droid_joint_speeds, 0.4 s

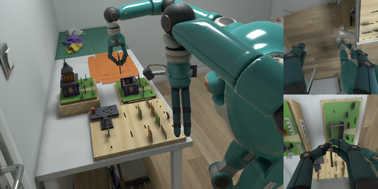R joints 115 77 -88 81 -73 91 15, 551 -346 169, -4 1 -100, -97 -24 4, 0, tips 0 -9 145, 12 8 146, -12 7 147. L joints 91 101 -34 127 -57 107 -32, 329 308 272, 0 0 -100, 0 -100 0, 126, tips 0 75 145, 12 -74 147, -12 -74 147. Torso joints 426. Base. Camera 392 857 631, 4 -88 -48, -100 -1 -7

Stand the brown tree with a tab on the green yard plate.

[-0.31, 0.16, -0.02, -0.26, -0.07, -0.16, -0.47, 1.00, 0.000, 0.000, 0.000, 0.000, 0.000, 0.000, 0.000, 0.000, 0.000, 0.00, 0.00, 0.00, 0.00, 0.00, 0.00, 0.00, 0.00, 0.000, 0.000, 0.000, 0.000, 0.000, 0.000, 0.000, 0.000, 0.000, 0.000, 0.000, 0.000, 0.000]
